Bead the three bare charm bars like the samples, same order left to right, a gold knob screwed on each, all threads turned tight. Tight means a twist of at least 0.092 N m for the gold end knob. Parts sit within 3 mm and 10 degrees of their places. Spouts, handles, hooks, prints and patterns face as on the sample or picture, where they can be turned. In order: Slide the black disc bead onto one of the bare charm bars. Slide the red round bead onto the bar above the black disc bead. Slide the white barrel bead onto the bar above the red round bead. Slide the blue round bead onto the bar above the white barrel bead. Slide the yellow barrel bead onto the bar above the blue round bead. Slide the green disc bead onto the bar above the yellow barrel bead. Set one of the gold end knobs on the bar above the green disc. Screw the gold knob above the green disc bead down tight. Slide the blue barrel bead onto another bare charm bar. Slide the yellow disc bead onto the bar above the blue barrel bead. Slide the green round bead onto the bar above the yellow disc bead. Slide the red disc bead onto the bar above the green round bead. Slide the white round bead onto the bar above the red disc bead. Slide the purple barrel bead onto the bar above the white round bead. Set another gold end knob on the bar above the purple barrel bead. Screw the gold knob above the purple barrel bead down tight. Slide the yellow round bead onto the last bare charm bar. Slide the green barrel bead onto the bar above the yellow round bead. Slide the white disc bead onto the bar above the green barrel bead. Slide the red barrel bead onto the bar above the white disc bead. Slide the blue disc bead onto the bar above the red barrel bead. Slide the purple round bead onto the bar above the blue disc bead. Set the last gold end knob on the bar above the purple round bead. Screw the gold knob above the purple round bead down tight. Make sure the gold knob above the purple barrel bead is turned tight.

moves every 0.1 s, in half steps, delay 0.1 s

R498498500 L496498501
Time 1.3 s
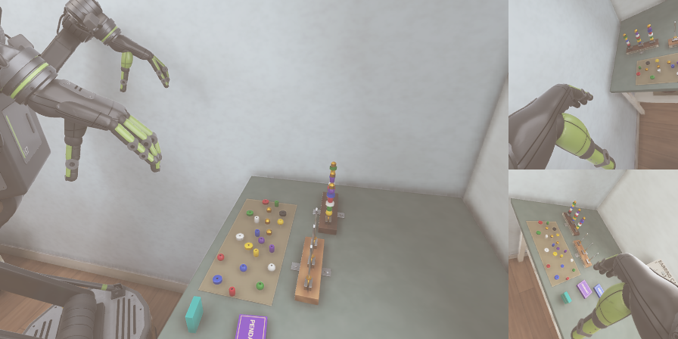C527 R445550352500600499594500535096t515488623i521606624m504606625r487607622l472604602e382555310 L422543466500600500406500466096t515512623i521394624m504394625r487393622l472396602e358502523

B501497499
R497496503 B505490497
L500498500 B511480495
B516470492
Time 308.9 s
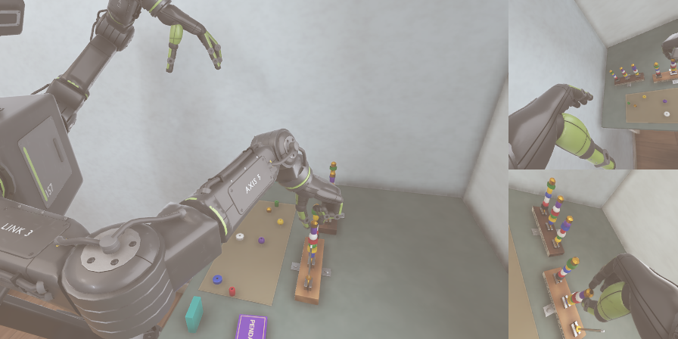C527 R530601378500600500592501540010t515530624i516565626m506544577r490541568l479540561e466558305 L464528442500600500403500477096t515512623i521394624m504394625r487393622l472396602e397508494

Rt487504500i512496500
Rt488506500i510494500
Rt495507500i505494500
Rt501507500i499494499
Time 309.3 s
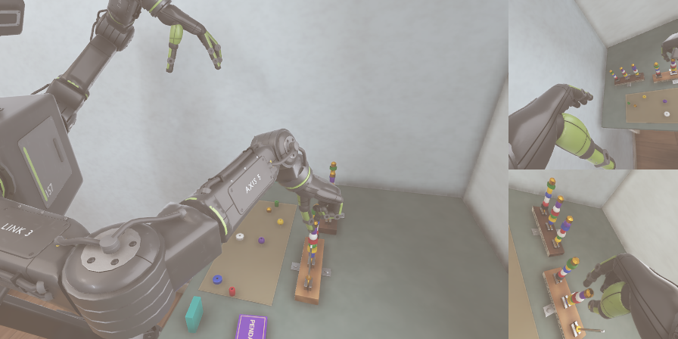C527 R530601378500600500592501540002t502535625i528560626m506544577r490541568l479540561e466558305 L464528442500600500403500477096t515512623i521394624m504394625r487393622l472396602e397508494

Rt505507499i496493498
Rt506504500
Ri497497500
Rt505501500
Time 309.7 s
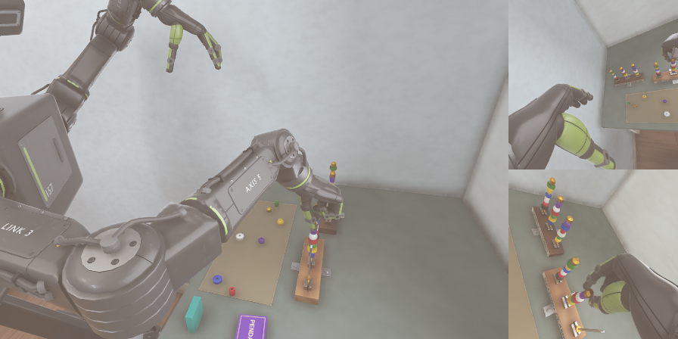C527 R530601378500600500592500540000t505539625i525557626m506544577r490541568l479540561e466558305 L464528442500600500403500477096t515512623i521394624m504394625r487393622l472396602e397508494

Rt506501499i497498499
Rt507501499i496498498
Rt508501499i495498498
Rt508502499i494498498
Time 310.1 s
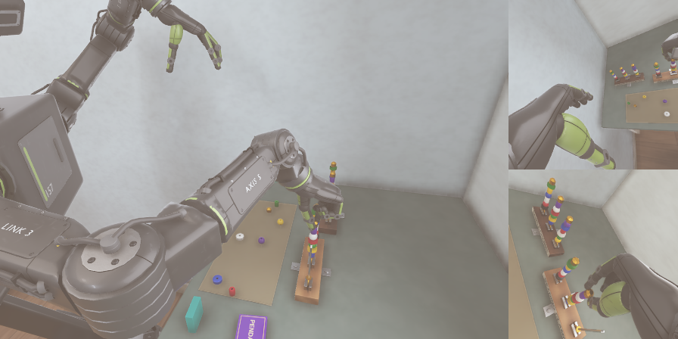C527 R530601378500600500592501540001t508536624i521560626m506544577r490541568l479540561e466558305 L464528442500600500403500477096t515512623i521394624m504394625r487393622l472396602e397508494

R497498499t508503499i495497499
Rt507504499
Rt504499500i498500500
Rt503497500i499502500
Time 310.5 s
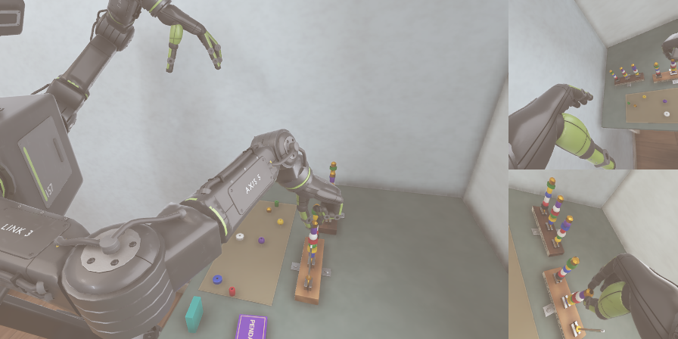C527 R530601378500600500592500540004t515534625i516562626m506544577r490541568l479540561e466559305 L464528442500600500403500477096t515512623i521394624m504394625r487393622l472396602e397508494

Rt502495500i499504500
Rt499496500i501503500
Rt493498500i506501500
Rt488503500i511498500
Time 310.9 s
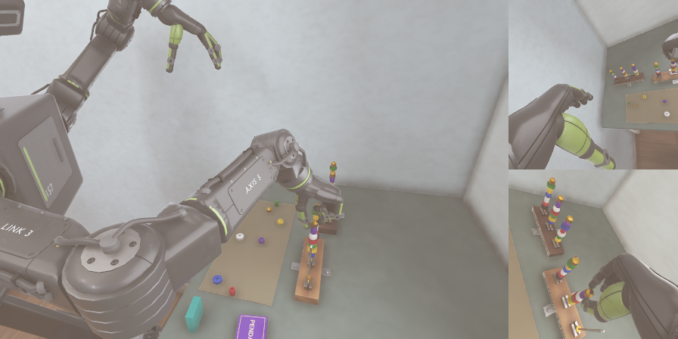C527 R530601378500600500592501540010t514530625i517565626m506544577r490541568l479540561e466559305 L464528442500600500403500477096t515512623i521394624m504394625r487393622l472396602e397508494

Rt487506500i512495500
R498498501t492507500i507494500
Rt499507499i501494499
Rt504507499i497493499
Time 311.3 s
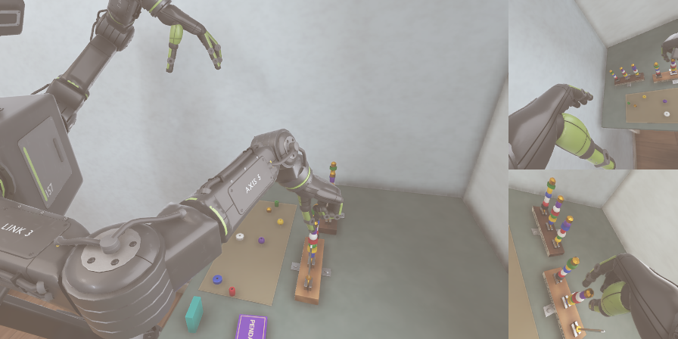C527 R530601378500600500592501540000t502536625i528559626m506544577r490541568l479540561e466559305 L464528442500600500403500477096t515512623i521394624m504394625r487393622l472396602e397508494

Rt505506500i496494499
Rt504503500i497497499
Rt504502500i497498499
Rt505501499i497498499
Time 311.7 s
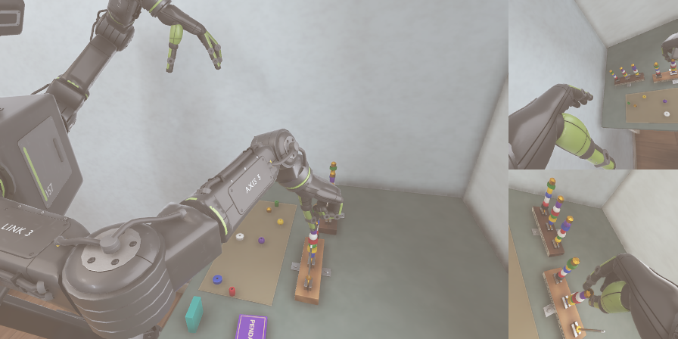C527 R530601378500600500592501540000t505539624i525557626m506544577r490541568l479540561e466559305 L464528442500600500403500477096t515512623i521394624m504394625r487393622l472396602e397508494

Rt507500499i496499499
Rt507501499i495499499
Rt508501499i495498499
Rt508502499i495497499
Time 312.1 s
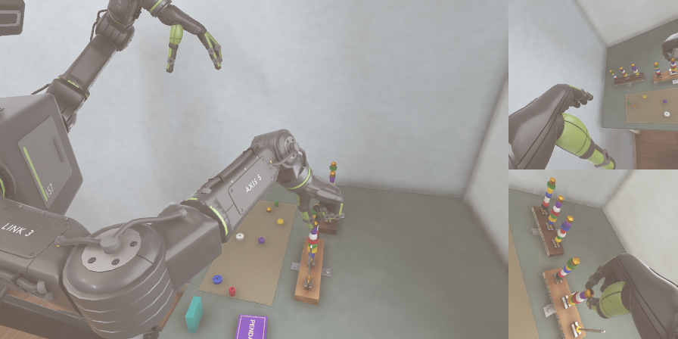C527 R530601378500600500592501540002t509535624i520560626m506544577r490541568l479540561e466559305 L464528442500600500403500477096t515512623i521394624m504394625r487393622l472396602e397508494

Rt508503499
Ri498496499
Rt503498500i498502500
Rt502496500i499504500
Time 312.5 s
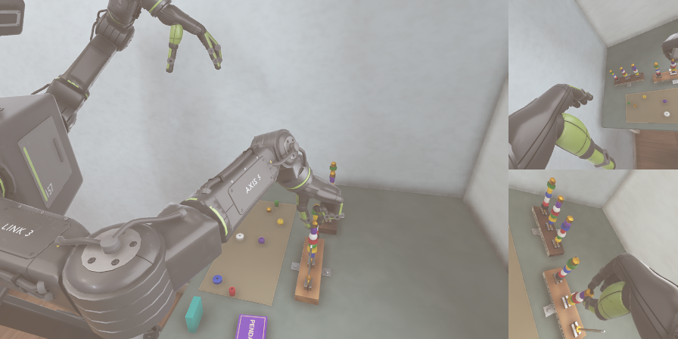C527 R530601378500600500592501540005t515534624i516562626m506544577r490541568l479540561e466559305 L464528442500600500403500477096t515512623i521394624m504394625r487393622l472396602e397508494

Rt501496500i500504500
Rt495497500i504503500
Rt490501500i509499500
Rt487505500i512496500
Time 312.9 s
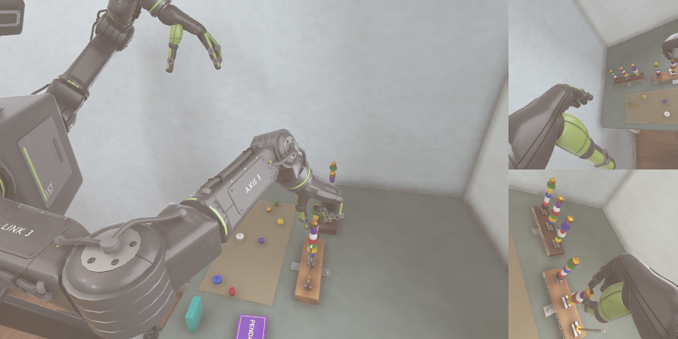C527 R530601378500600500592501540010t511530624i520565626m506544577r490541568l479540561e466559305 L464528442500600500403500477096t515512623i521394624m504394625r487393622l472396602e397508494

Rt490507500i509493499
Rt496507500i504494499
Rt502507500i498494499
Rt505506499i496494499
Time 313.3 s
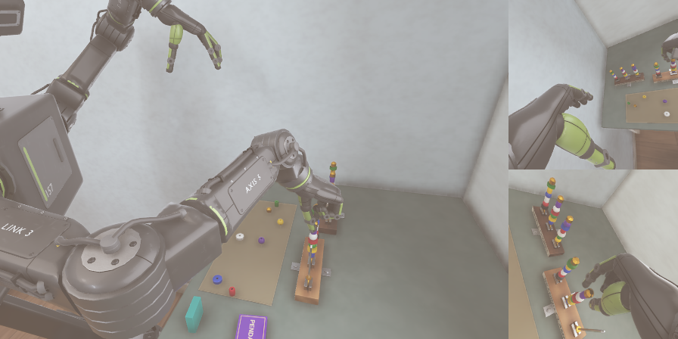C527 R530601378500600500592501540000t503538624i528558625m506544577r490541568l479540561e466559305 L464528442500600500403500477096t515512623i521394624m504394625r487393622l472396602e397508494

Rt505503500
Rt504502500i497497500
Rt505501500i497498500
Rt506501499i496499499
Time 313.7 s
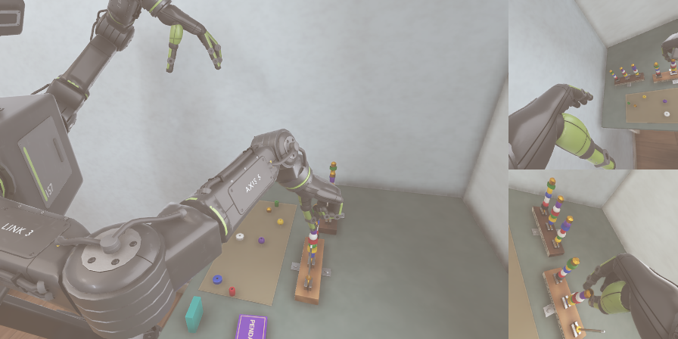C527 R530601378500600500592500540000t505538625i525557626m506544577r490541568l479540561e466559305 L464528442500600500403500477096t515512623i521394624m504394625r487393622l472396602e397508494

Rt507501499i496499498
Rt508501499i495498498
Rt508502499i495497499
Rt508503499i495497499
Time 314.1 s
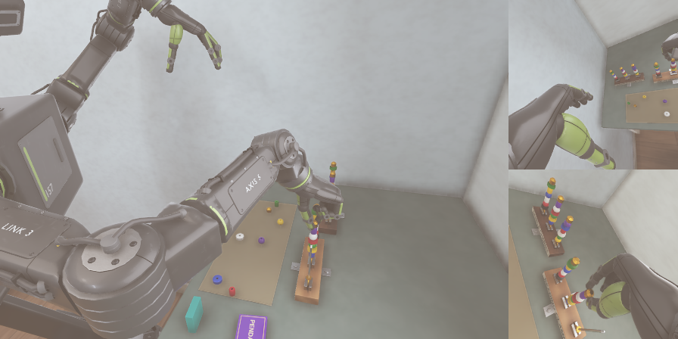C527 R531601378500600500592501540003t510535624i519561626m506544577r490541568l479540561e466559305 L464528442500600500403500477096t515512623i521394624m504394625r487393622l472396602e397508494

Rt507504499
Rt504499500i498500500
Rt503496500i499503500
Rt502495500i500505500
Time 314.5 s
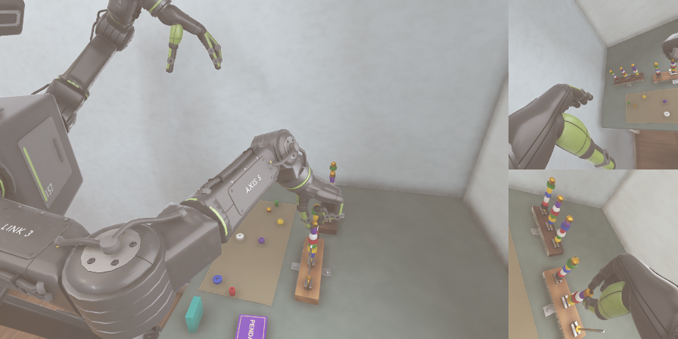C527 R530601378500600500592500540006t516533624i515562626m506544577r490541568l479540561e466559305 L464528442500600500403500477096t515512623i521394624m504394625r487393622l472396602e397508494

Rt498496500i502503500
Rt492500500i508501500
Rt487504500i511497500
Rt487507500i511494500
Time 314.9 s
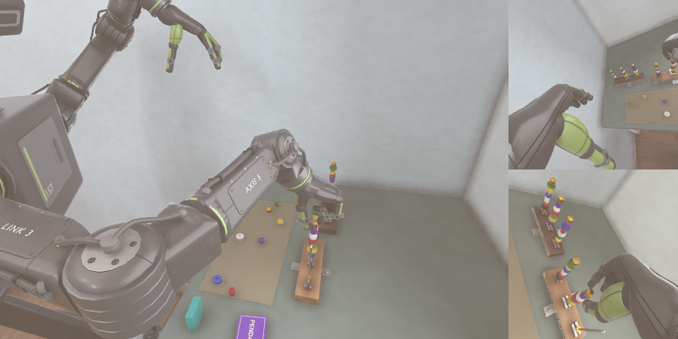C527 R530601378500600500592501540009t509531625i523564626m506544577r490541568l479540561e466559305 L464528442500600500403500477096t515512623i521394624m504394625r487393622l472396602e397508494

Rt494507500i506494500
Rt500507499i500494499
Rt505507499i496493499
Rt505505500i496494499
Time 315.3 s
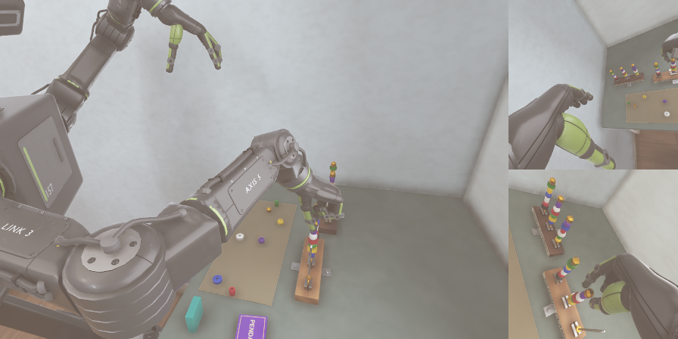C527 R530601378500600500592501540000t504539624i527557626m506544577r490541568l479540561e466559305 L464528442500600500403500477096t515512623i521394624m504394625r487393622l472396602e397508494

Rt504502500i497497499
Rt505501500
Rt506501500i497499499
Rt507501499i496499499
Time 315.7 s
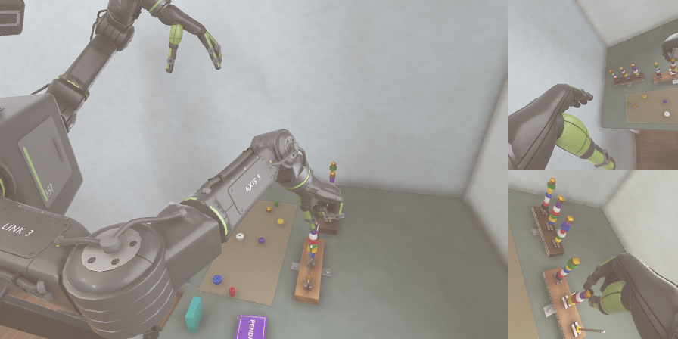C527 R530601378500600500592501540000t506538624i524558626m506544577r490541568l479540561e466559305 L464528442500600500403500477096t515512623i521394624m504394625r487393622l472396602e397508494

Rt508501499i495499499
Rt508501499i495498499
Rt508502499i495497499
Rt507504499i496496499
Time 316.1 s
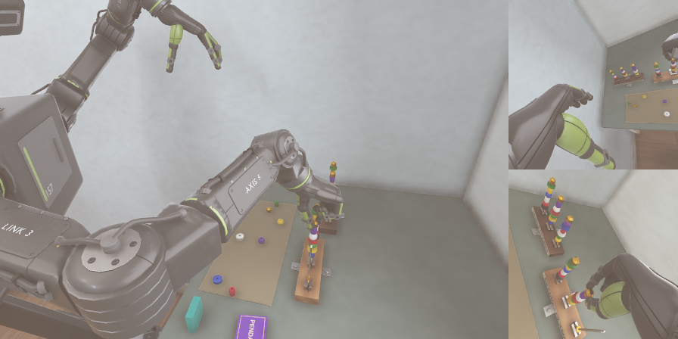C527 R530601378500600500592501540003t512534624i518561626m506544577r490541568l479540561e466559305 L464528442500600500403500477096t515512623i521394624m504394625r487393622l472396602e397508494

hold
Rt503498500i499502500
Rt502495500i499505500
Rt500495500i501504500
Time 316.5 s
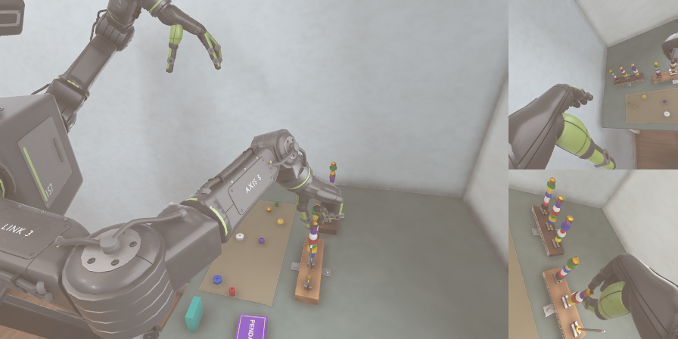C527 R530601378500600500592501540007t516532625i515563626m506544577r490541568l479540561e466559305 L464528442500600500403500477096t515512623i521394624m504394625r487393622l472396602e397508494

Rt494498500i505502500
Rt489502500i510498500
Rt487506500i512495500
Rt491507500i508494500
